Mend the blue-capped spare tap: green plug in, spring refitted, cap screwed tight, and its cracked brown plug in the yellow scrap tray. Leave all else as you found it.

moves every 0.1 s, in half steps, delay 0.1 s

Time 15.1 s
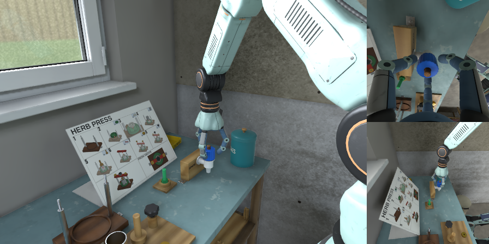C521 R519600438500600500553500415051t500467646i529516646m471517646e540473383

Rt500504500i496498500m504498500
Rt500504500m504498500
Rt500504500i496498500m504498500
Rt500504500i496498500m504498500
Rt500499500m504497500
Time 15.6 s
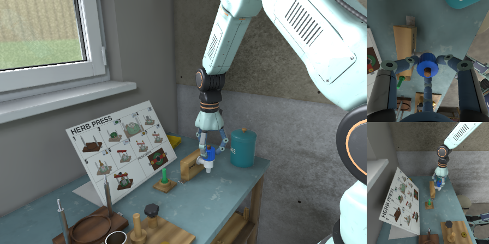C521 R519600438500600500553500415041t500471647i524514646m475515647e540473383

Rt500502499m503498499
Rt500510497i489494496m512493495
Rt500518493i480489490m520488489
Rt500520492i477487487m524486487
R500500500500496500500
R500498500500462500500i478487488
R500498500500418500500
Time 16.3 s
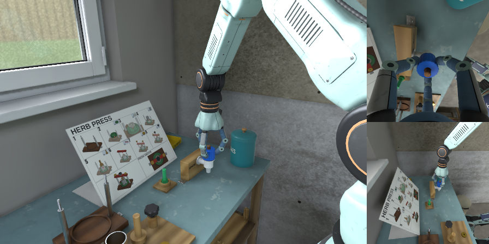C521 R519600438500600500557500418037t500473646i522513646m477513646e540473383

R500498500499396502500
R500498500499390502500
R500498500500388500500
R500498500500386500500
